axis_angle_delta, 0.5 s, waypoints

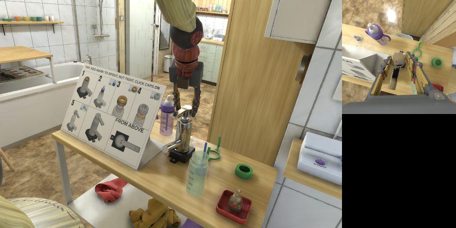R 579 262 204, 33 28 -90, 65 -76 0, 45. Camera 141 -274 503, 52 74 -43, 84 -54 8

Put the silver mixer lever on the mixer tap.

position: 0.0 -0.1 -1.6; rotation: -0.17 0.05 0.98 0.5; gripper: 3.4
